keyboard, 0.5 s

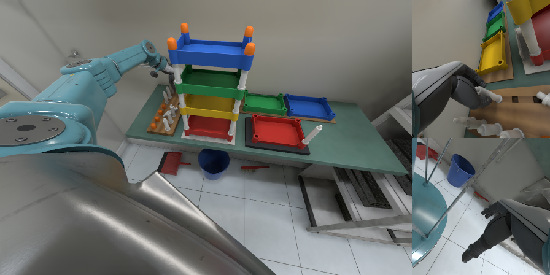R 210 858 -167, 6 100 1, 27 -2 96, 96, tips 15 -12 123, 21 106 124, 4 106 125. L -142 430 657, 3 100 6, -91 5 -42, 26, tips 15 -26 124, 21 -65 125, 4 -68 125. Base. Head 38 53. Camera 1344, 0 80 60, 100 0 0

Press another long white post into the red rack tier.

L> f42 x13 thumb 0 -6 0 index 0 8 1 middle 0 7 0
